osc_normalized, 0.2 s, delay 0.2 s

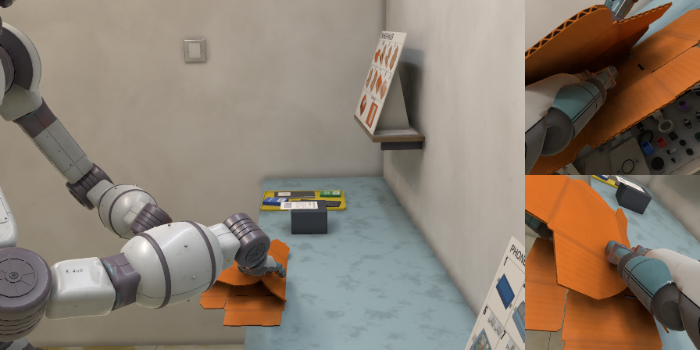R 652 -188 765, -7 13 -99, 55 83 7, 37, tips 75 127 92, 36 179 118, 6 189 126. L 584 -22 718, 24 -4 -97, -95 20 -24, 35, tips 73 -128 92, 37 -177 119, 6 -190 126. Base. Camera 504 -1457 1388, 14 96 -24, 99 -15 -3

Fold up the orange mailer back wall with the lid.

[0.120, -0.029, 0.089, -0.036, -0.091, 0.008, 0.50, -0.017, 0.011, 0.000, 0.006, -0.007, 0.007, 0.000, 0.000, 0.000, 0.000, 0.000, 0.000, 0.000, 0.000, 0.000, 0.66, 0.000, 0.000, 0.000, 0.000, 0.000, 0.000, 0.000, 0.000, 0.000, 0.000, 0.000, 0.000]
